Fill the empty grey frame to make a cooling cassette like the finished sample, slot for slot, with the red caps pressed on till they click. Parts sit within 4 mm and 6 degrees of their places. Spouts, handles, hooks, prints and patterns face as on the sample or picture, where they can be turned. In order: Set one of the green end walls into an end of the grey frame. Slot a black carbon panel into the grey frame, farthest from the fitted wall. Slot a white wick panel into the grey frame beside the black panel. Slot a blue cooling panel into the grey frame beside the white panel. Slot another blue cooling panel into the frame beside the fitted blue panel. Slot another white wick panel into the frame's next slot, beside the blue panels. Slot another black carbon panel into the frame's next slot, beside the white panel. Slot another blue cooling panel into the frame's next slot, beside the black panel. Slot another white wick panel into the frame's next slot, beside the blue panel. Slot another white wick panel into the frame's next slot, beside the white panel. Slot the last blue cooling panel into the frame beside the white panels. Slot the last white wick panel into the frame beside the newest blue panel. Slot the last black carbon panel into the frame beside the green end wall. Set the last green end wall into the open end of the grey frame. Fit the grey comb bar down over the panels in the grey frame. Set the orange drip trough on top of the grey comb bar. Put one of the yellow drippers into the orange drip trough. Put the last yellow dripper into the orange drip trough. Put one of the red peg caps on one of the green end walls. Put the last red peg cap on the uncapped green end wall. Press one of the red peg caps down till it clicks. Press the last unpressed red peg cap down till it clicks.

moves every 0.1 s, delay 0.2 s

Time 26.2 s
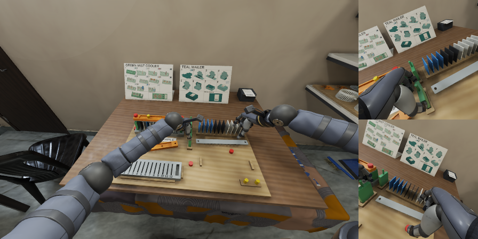C541 R570612360471596503510500600046t515505624i515588626m506544575r490540566l479539560e631556270 L515628370530595497490500400032t515485624i515421625m506456565r490459558l479459552e436595295 E490541

L451495479e453506483
L448497478m500499499r500499499l500499500e450504479
L448497477e452502476
L449498477e454501473
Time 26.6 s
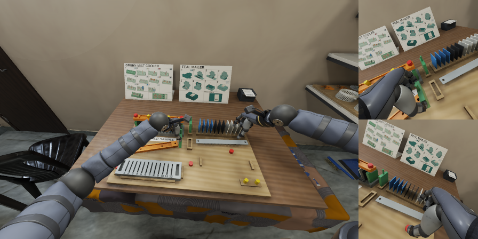C541 R570612360471596503510500600046t515505624i515588626m506544575r490540566l479539560e631556270 L502624364530595498491501400032t515485624i515421625m506455563r490459557l478459551e420598291 E490541

L449497478
R500500499 L448498478
L448497478
L448497478
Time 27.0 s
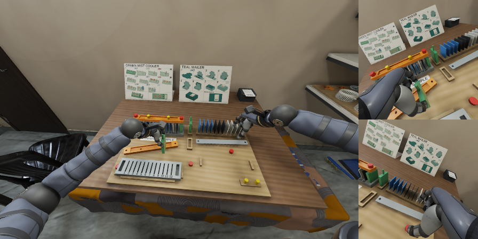C541 R570612360471596503510500600046t515505624i515588626m506544575r490540566l479539560e631556270 L480624355530595498491501400033t515485624i515421625m506455562r490458556l478458551e400598280 E490541

L449497478
L449497478
L449497478e466479461
L450498478
